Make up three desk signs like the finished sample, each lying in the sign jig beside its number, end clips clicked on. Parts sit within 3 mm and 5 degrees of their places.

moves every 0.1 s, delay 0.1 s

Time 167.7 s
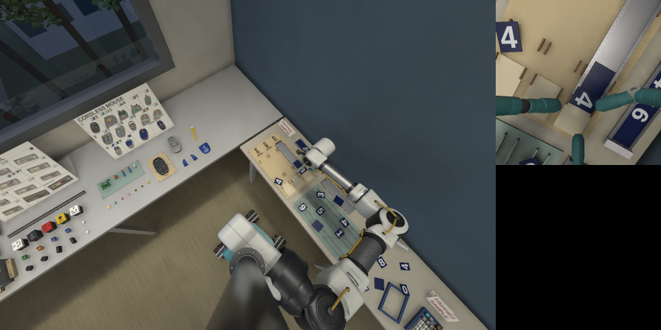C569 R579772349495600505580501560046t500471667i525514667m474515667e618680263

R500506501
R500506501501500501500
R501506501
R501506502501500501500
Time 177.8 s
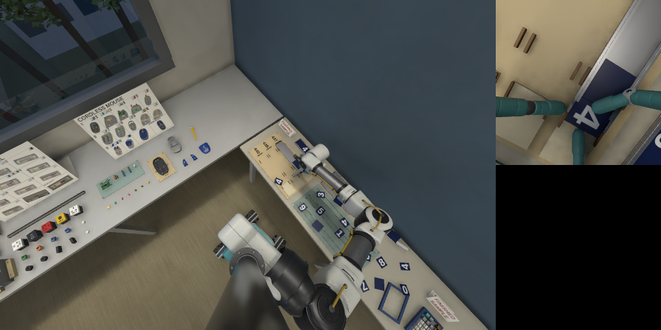C569 R579790350494600503579503561033t500477667i521512667m481511668e612689265

Rt500501500i499500500m501499500
R499498499t500503499i497498499m504498499
R499496499t500500501i500500501m499501501
R499493499m499501501
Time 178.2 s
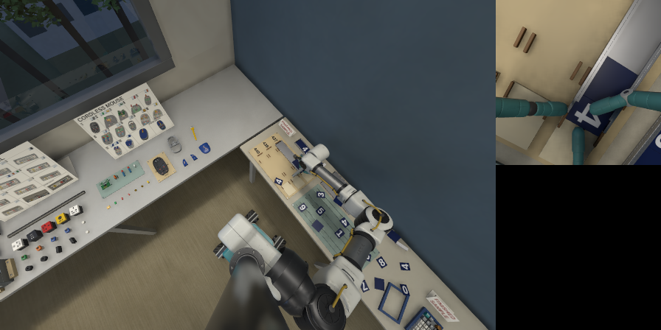C569 R579790350494600503579503561027t500480667i518510667m483510666e612689265

R499489500
R499484500
R499481500
R499484500
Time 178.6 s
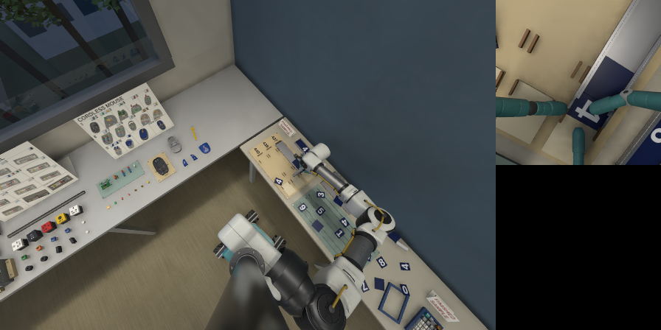C569 R579787350494600503579503561030t500479668i519511668m482511668e613688265

hold
hold
hold
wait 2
Rt500497500i502501500m497501500
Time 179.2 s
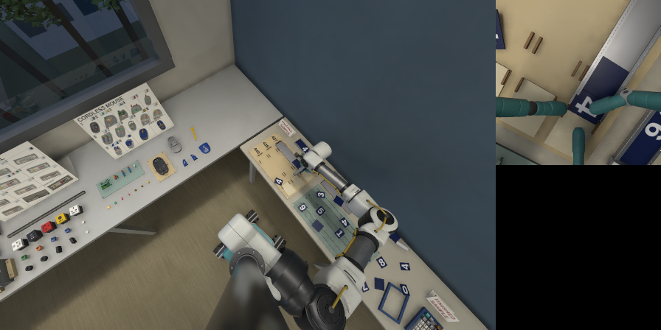C569 R579784350494600503579503561030t500479668i519511668m482511668e614686265

Rt500492500i507504500m493504500
hold
hold
hold
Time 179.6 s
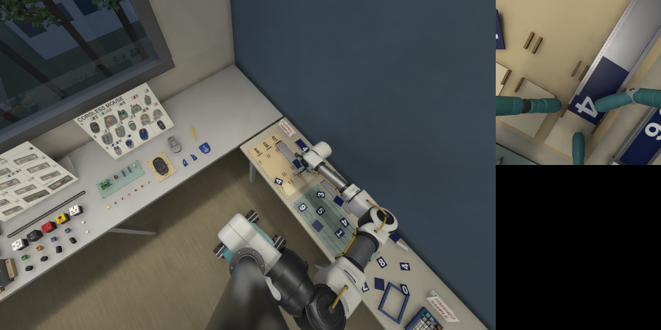C569 R579784350494600503579503561045t500471668i525514668m475514668e614686265

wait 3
R499499501501491499500
R500499502502481499500
R500499503504470498500
R501499504505463497500e502492502
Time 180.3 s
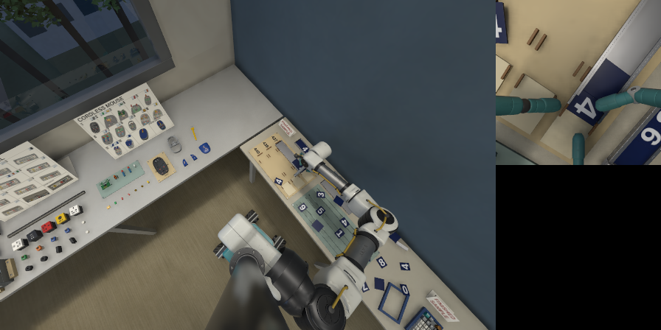C569 R579784350494600504572502569046t500471668i525515668m475515668e614686265

R501499503506458496500e503490502
R501499504506456496500
R500500503505455495500
R500500504505456495500
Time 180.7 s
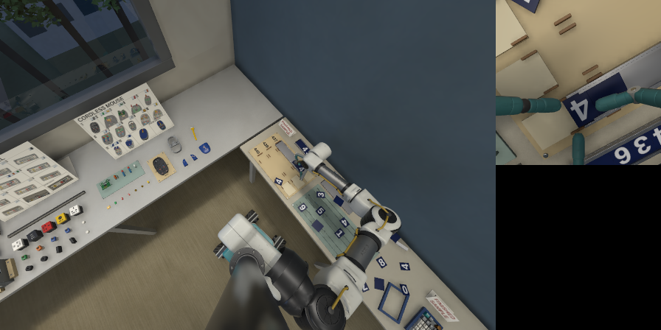C569 R580785352495600508528494596046t500471668i525515668m475515668e615683265

R500500504504462495500
R500500503503470496500
R500500502502482498500
R499499501501491499500
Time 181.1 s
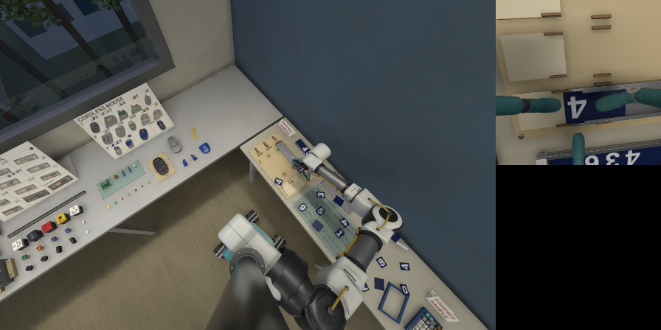C569 R580785353496599510493490599046t500471668i525515668m475515668e615682266

hold
hold
hold
R503507504497501494500e490499513
R507514507495502489500e480501524
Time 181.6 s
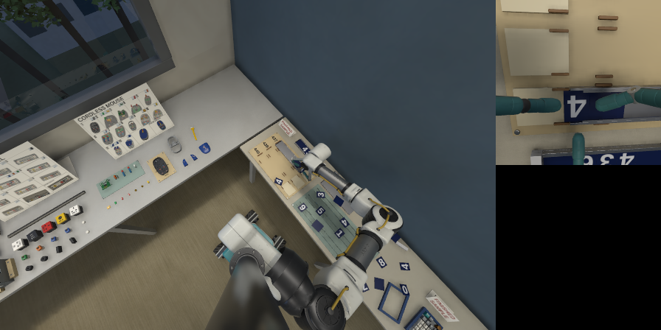C569 R580785354496599510488489599046t500471668i525515668m475515668e615682266

R506516508495502489500
R504512505
R501508501
R501505499t500503500i497499500m502498500
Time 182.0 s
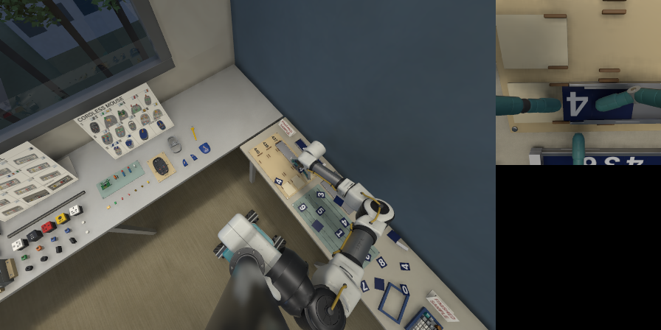C569 R583789355506600506489495599046t500471668i525515668m475515668e610682272

R500503500t500505500i495497500m504497500
R499502500t500505500m504497500
Rt500505500i496497500m504498500
Rt500502499i498499499m502499499
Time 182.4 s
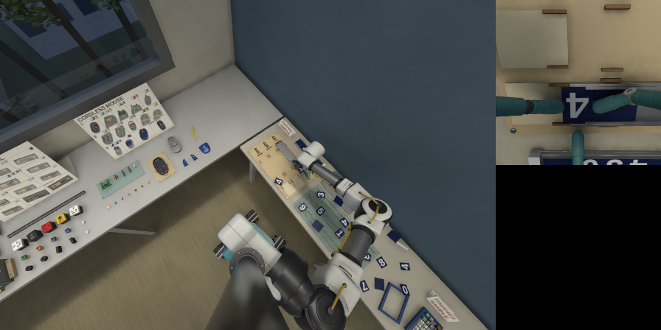C569 R584790355507600506489495599037t500475668i522513667m478512668e610683272

Rt500504498i495497498m504498498
hold
R499500500t500505498i495495498
R499498500m502499499
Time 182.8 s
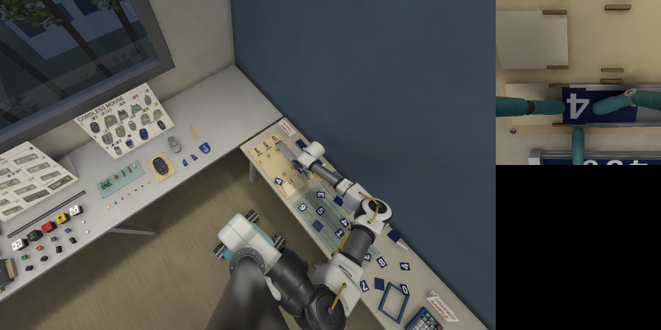C569 R584791355507600506489495599033t500476667i521514667m483510666e610683272

R499495500
R498490500
R498484500
R498480500
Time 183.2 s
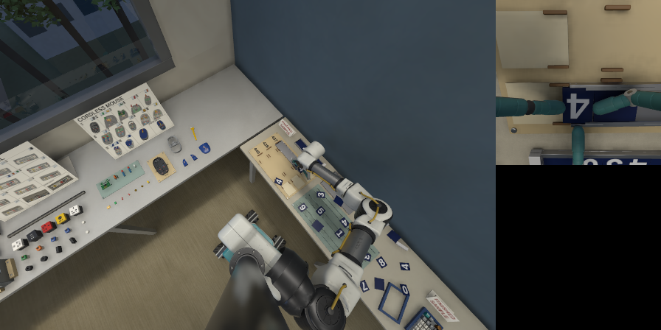C569 R583790355507600505489495599032t500476667i521514667m484509665e610682272

R499483500
hold
R499496499t500498502i501501502m497502502
Rt500498502
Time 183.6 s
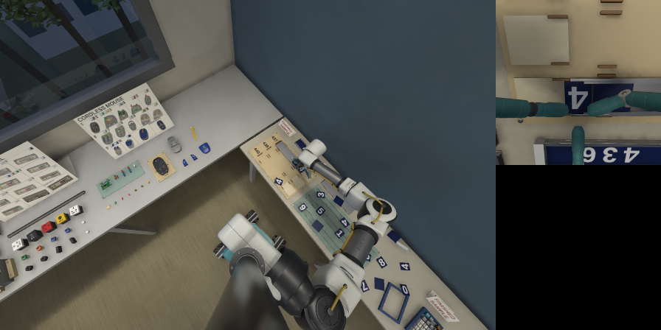C569 R583785355507600506489495599025t500481665i516509665m484509665e611680271

hold
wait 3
Rt500497500i503502500m497502500
Rt500492500i508504500m493504500
Ri507504500
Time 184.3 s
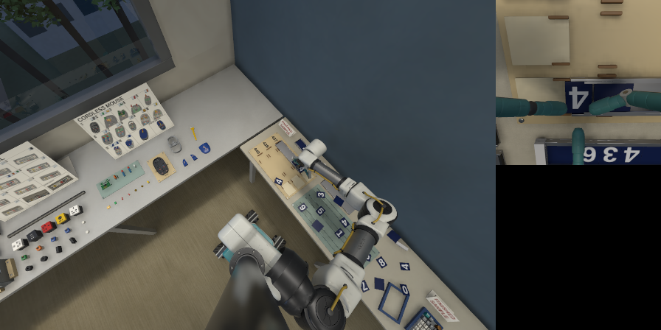C569 R583785355507600506489495599034t500476667i520511667m480512667e611680271

hold
hold
hold
R497499499501509502500
R495499497501519503500
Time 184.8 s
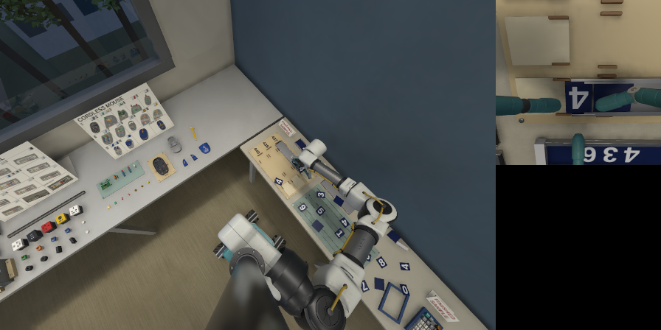C569 R583785355507600506489495599046t500471667i526515667m475515667e611680271

R494499496502530506500
R493499495502537507500
R494499496502542508500e505510489
R494500495501544509500
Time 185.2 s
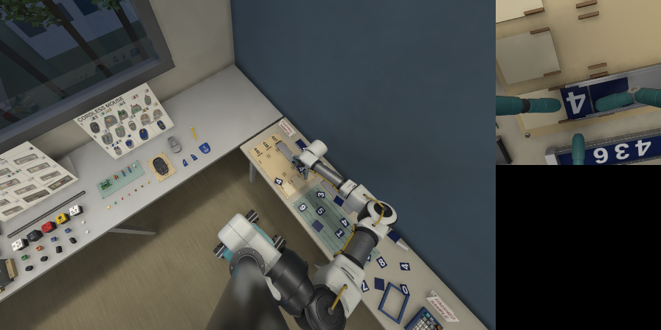C569 R582785354503600506516494598046t500471667i526515667m475515667e612682269

R494500496500544509500
R492501495499543509500
R493502495499538508500
R494501496499530506500
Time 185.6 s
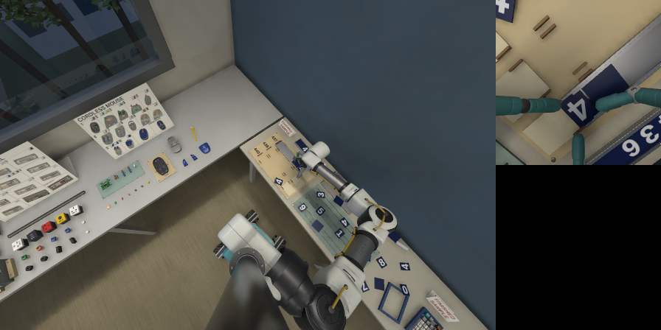C569 R579785353496600507561497579046t500471667i526515667m475515667e613686265

R495501497499519504500
hold
hold
hold
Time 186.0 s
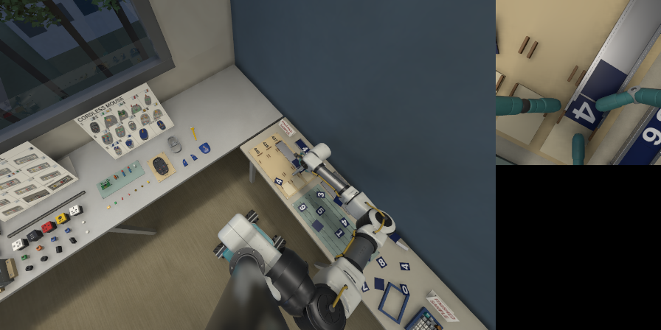C569 R578786352492599507580502560046t500471667i526515667m475515667e614690263

hold
R502503504501499495500
R505507507502498490500
R504510507502497490500e493500509
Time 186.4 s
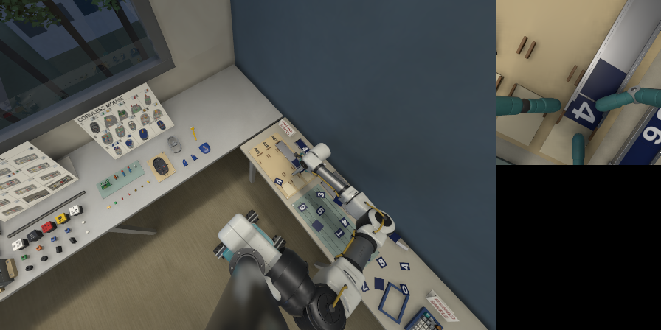C569 R578786352494600507580500560046t500471667i526515667m475515667e613690263

R502510505
R501507502
R500505500
hold
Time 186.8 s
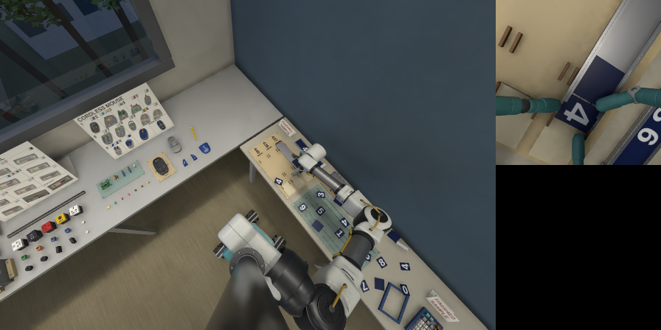C569 R580789354501600509579494561046t500471667i526515667m475515667e612690266

hold
hold
Ri496498500m504498500
hold
Ri496498500m504498500
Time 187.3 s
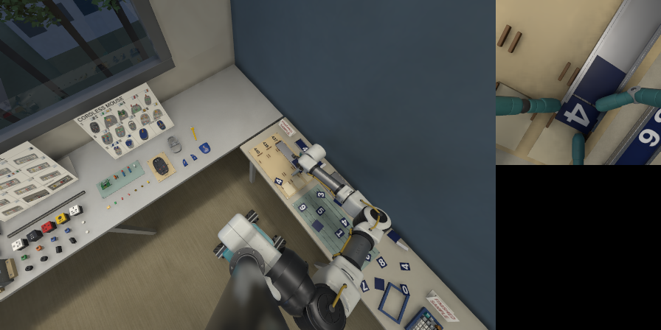C569 R580790354501600509579493562045t500471667i525514667m476514667e611690266

Ri496498500m504498500
Ri496498500m504498500
Rt500501500i499499500m500499500
Rt500504498i498498498m502499498
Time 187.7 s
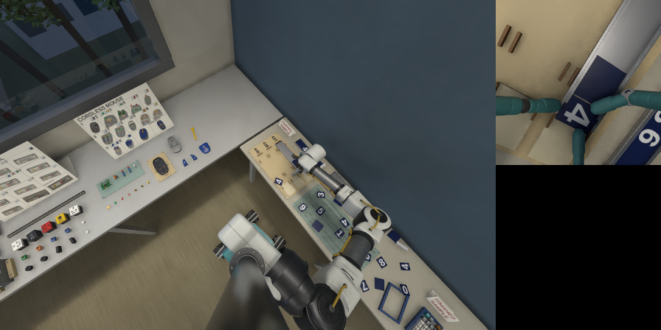C569 R580790354501600509579493562036t500471667i519511667m481511667e611690266

Rt500505498i498498498m502499498
Rt500505499i496498499m504498499
hold
R499499501t500504500i497499500m503498500
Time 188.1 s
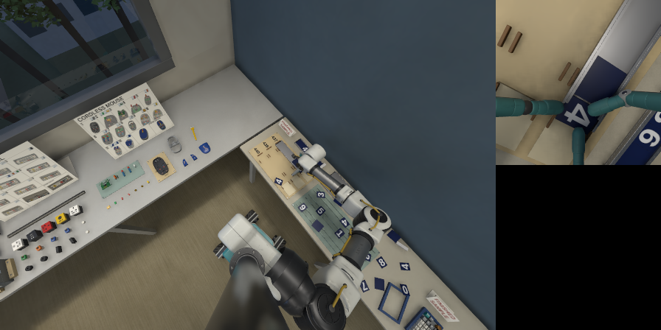C569 R580790354501600509579494562029t500475666i516509666m484510665e611690266

Rt500504499i498499499
Rt500504499i498499500m502499500
Rt500504499i498499500
Rm501499500
hold
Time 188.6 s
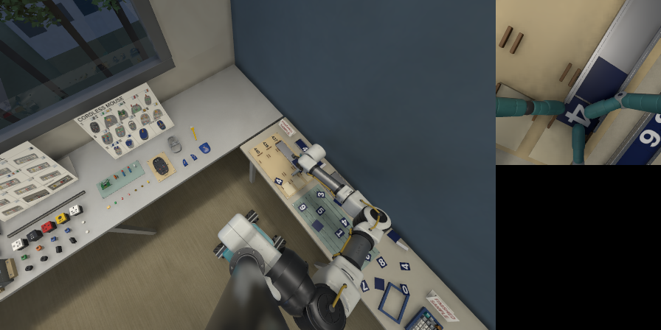C569 R580790354501600509579494562022t500476666i512507665m488507665e612690266

Rt500504499
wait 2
R500498501t500505501i505503502m495503502
R500496501t500506501
R501492501t500506501
R501488501t500506500m499501501
R501482501t500506498
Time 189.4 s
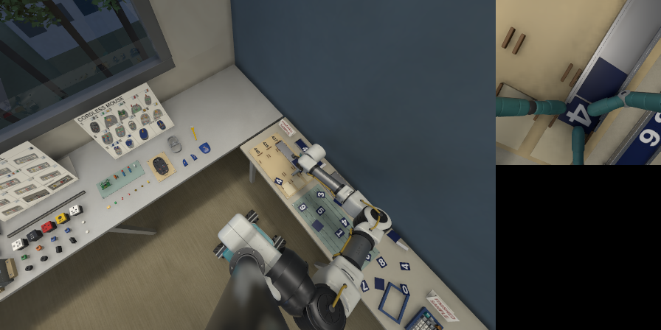C569 R580789354501600509578494562028t500477669i516510667m483510667e612690266

R501481501t500507497
Rt500507497
hold
R500497501t500503498
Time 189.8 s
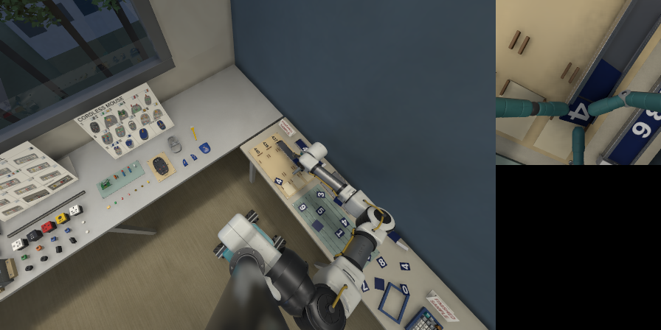C569 R580784354501600509579493562026t500481668i517510667m483510667e613688265

hold
hold
Rt500501499
R500501500t500500499
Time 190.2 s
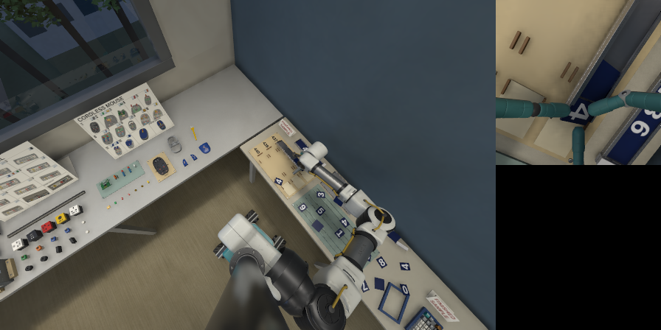C569 R580784354501600509579493561025t500483667i517510667m483510667e613688265

R500508501
R501516501
R501517501t500501500
R502512502t500499499i503502500m497501500
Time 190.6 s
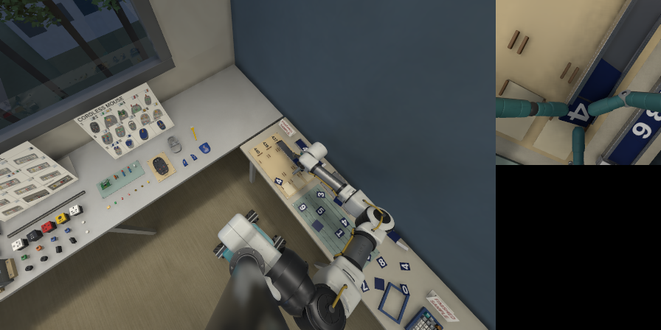C569 R580787354501600509578494562028t500478668i517510667m483510667e612690266

R502506502t500495498i508504500m492504500
Rt500494498i508504500m492504500
Rt500495499m495503500
Rt500497500
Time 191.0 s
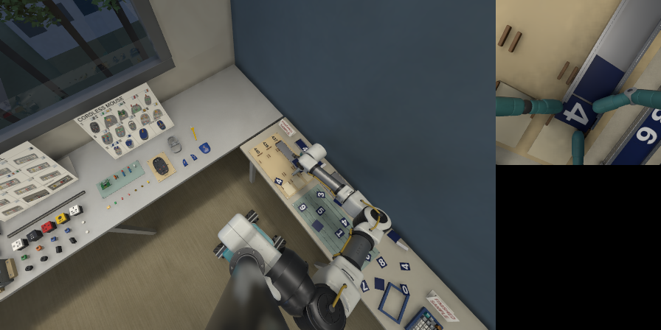C569 R581789354502600509579493561044t500471666i524514667m475514668e611690265

Rt500499501
Rt500500501
R498497500
R498493499
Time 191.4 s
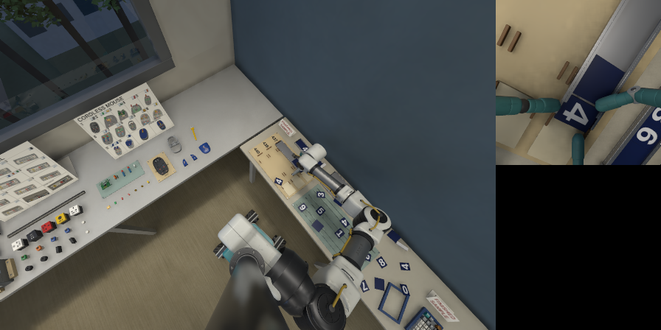C569 R581789354501600509579493562046t500470667i525514667m474514668e611690265

R498486499e504492500
R498481499e506488499
R498484499
R498490499
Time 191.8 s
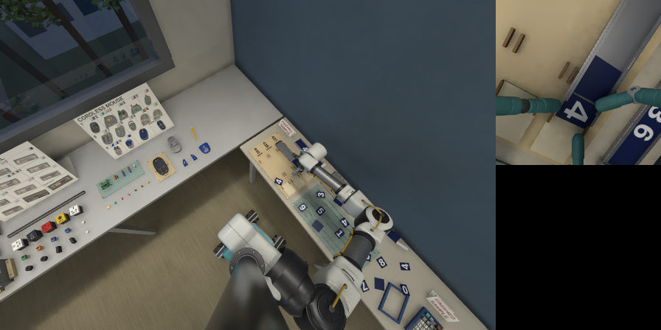C569 R580786354501600509579493562046t500471667i525514667m474514668e612689265

hold
R499498500
hold
hold
R499485501495500501500
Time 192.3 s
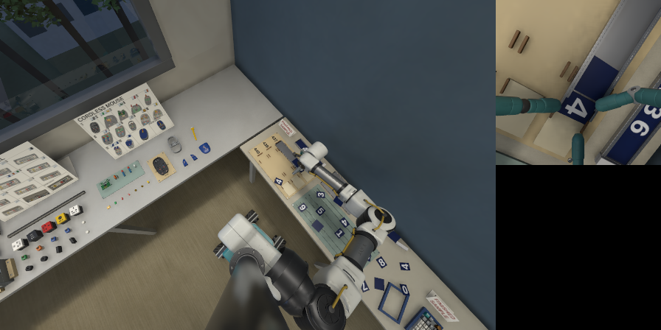C569 R580784354501600509579493561046t500471667i525514667m474514668e613687265

R499473502491500502500
R499472503
R498482501494500501500
hold
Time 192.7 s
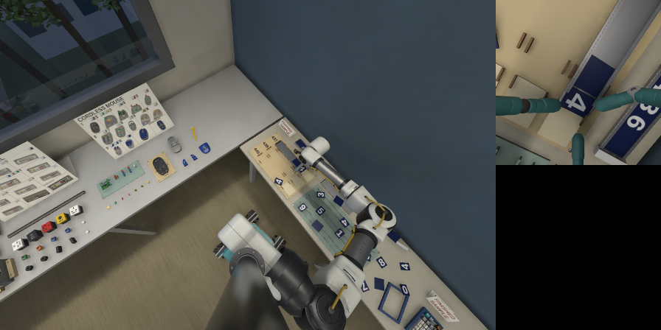C569 R580777354500600502579499562046t500471667i525514667m474515668e612683269

hold
hold
hold
Rt500497504i502502504m498501504
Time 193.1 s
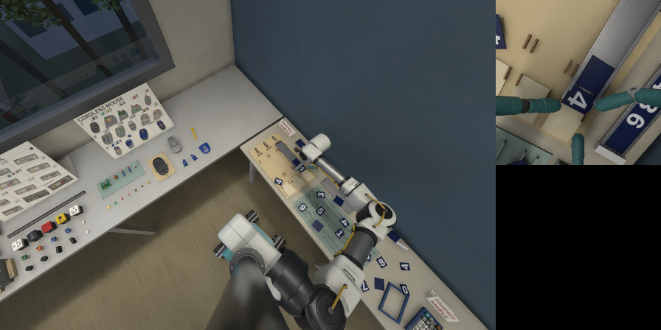C569 R580776353500600500579500562046t500471667i525514667m474515668e612683269

Rt500482518i514508518m486508518
Rt500459529i535520529m466520529
Rt500447524i541524525m459524524
Rt500460511i533519512m468519512
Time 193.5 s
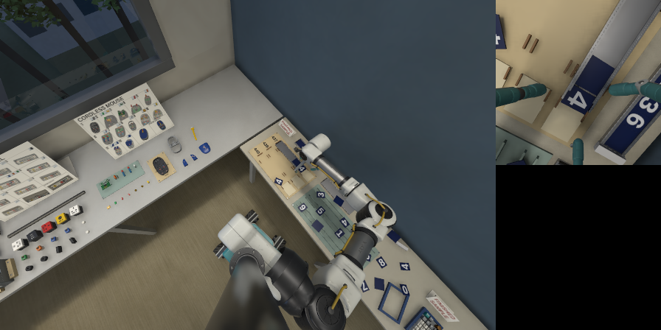C569 R580776353500600500579500562114t500435695i554531694m446531695e612683269

Rt500481502i521512502m478513502
Rt500493499
hold
Rt500498500
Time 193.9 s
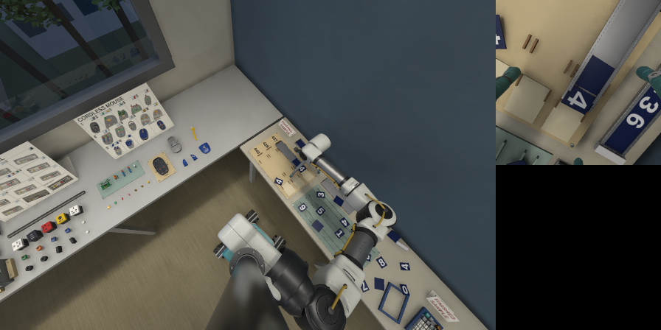C569 R580776353500600500579500562175t500405699i583548700m416548700e612683269

Rt500506500i495497500m505497500
Rt500512500i490494500m510494500
Rt500512500i490495500m510494500
R499500500t500512500i491495499m509495499
Rt500512500i491495500m509495500
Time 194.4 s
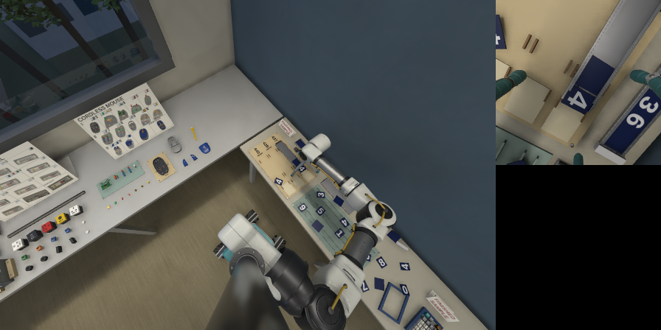C569 R580776353500600500579500562157t500416699i573542700m426543700e612683269

Rt500512500i490494500m510494500
R499499500t500512500i490494500m510494500
Rt500512500i490494500m510494500
R499499500500501500500t500512500i490494500m510494500
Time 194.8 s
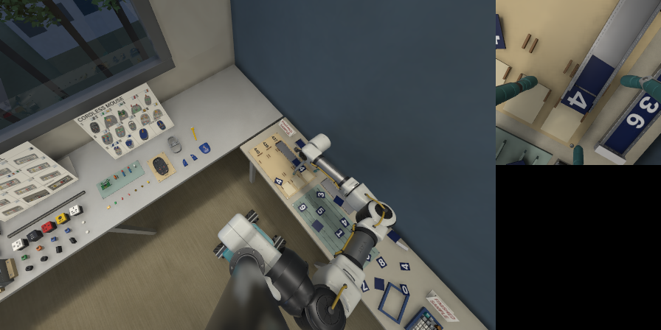C569 R580777353500600500579500562126t500432700i560535700m439535700e612683269

Rt500512500i490494500m510494500
Rt500512500i490494500m510494500
Rt500512500i490494500m510494500
R499499500501500501500t500512500i490494500m510494500
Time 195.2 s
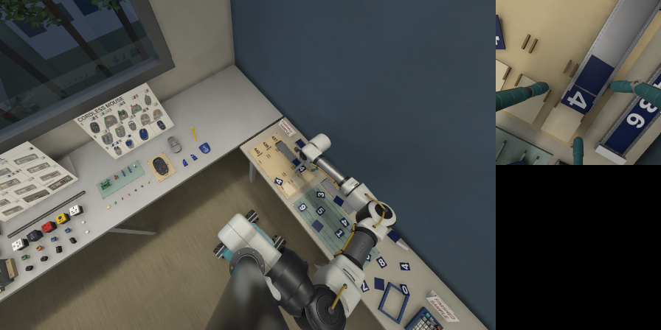C569 R580777353500600500579500561094t500449700i547527700m452527700e612683269

Rt500512500i490494500m510494500
Rt500512500i490494500m511494500
R499499500500500500500t500512500i490494500m511494500
Rt500512500i489494500m511494500
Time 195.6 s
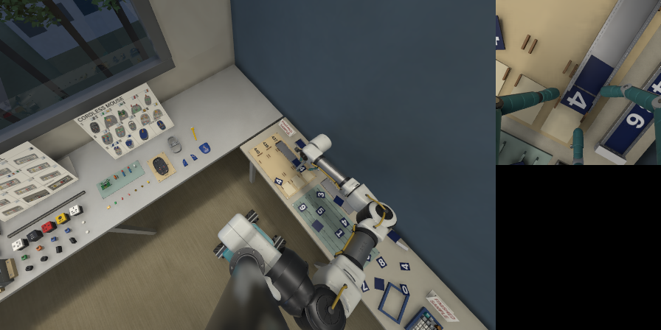C569 R580777354499600501579501561063t500465700i534520700m465520700e612683269

Rt500512500i489494500m511494500
Rt500512500i489494500m511494500
Rt500505500i489494500m511494500
R499500500t500502499i498499499m502499499
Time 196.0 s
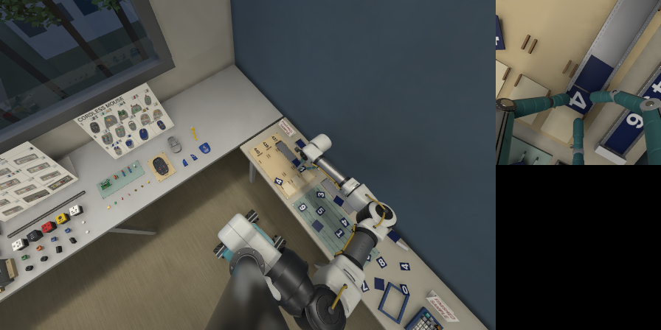C569 R580777354499600500579501561030t500482700i520512700m480512700e612683269

Rt500507498i494496498m506496498
R499500500500500501500t500502500i498499500m502499500
Rt500500501i497498500m503498500
Rt500504499i493496498m507496498
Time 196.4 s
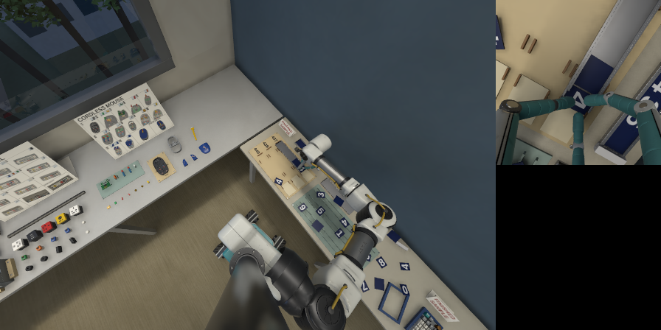C569 R580777354498600500579501561016t500487699i513507699m487507699e612683269

R499499499500501500500t500501500i499500500m501500500
Rt500498500i502501501m498501501
Rt500496501
R499499500
